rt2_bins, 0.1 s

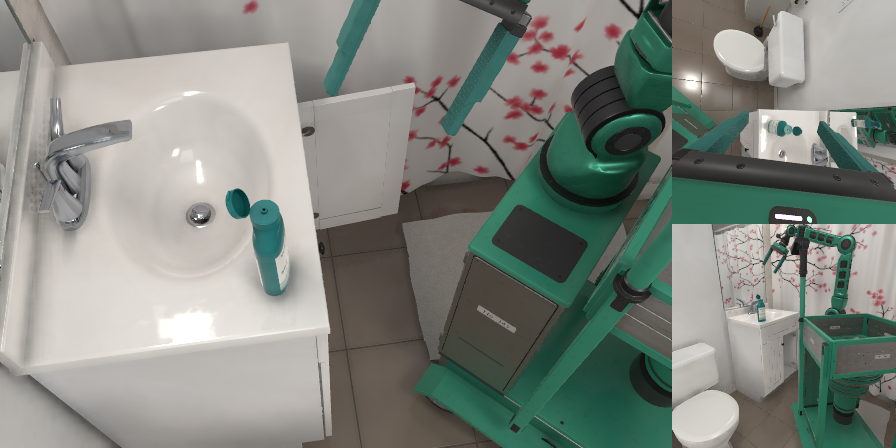R 418 408 1308, 9 55 -83, 73 53 43, 128. Camera 192 806 1821, 31 -41 -86, -80 -60 0

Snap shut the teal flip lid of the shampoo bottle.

0 132 127 125 123 140 113 0
